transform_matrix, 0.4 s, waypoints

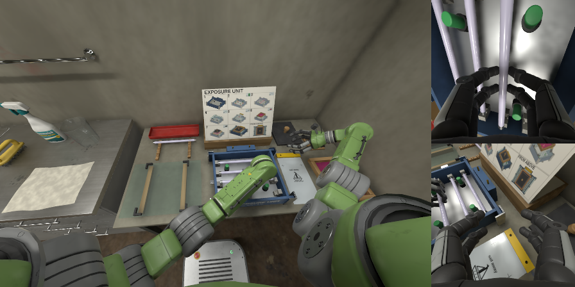R 565 -456 170, 38 66 -64, 86 -50 0, 62, tips 18 -39 146, 18 39 147, -18 39 147, -18 -39 147. L 418 -201 64, 26 0 -97, -97 0 -26, 10, tips 19 14 145, 18 -12 146, -18 -13 145, -18 13 146. Base. Camera 109 -10 769, 63 -5 -78, -8 -100 0
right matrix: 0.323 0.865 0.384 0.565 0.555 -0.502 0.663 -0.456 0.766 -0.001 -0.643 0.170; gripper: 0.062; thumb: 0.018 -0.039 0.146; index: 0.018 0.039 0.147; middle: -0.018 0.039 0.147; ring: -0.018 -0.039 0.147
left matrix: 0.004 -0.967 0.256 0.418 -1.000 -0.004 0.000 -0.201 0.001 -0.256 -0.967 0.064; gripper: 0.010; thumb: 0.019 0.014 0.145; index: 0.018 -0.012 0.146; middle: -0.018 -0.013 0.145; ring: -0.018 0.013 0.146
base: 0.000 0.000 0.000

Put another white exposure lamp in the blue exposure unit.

right thumb: 0.018 -0.038 0.146; index: 0.018 0.039 0.146
left matrix: 0.004 -0.967 0.256 0.418 -1.000 -0.004 0.001 -0.202 0.001 -0.256 -0.967 0.057; gripper: 0.000; thumb: 0.019 0.002 0.140; index: 0.018 0.007 0.137; middle: -0.018 0.005 0.137; ring: -0.018 -0.008 0.136
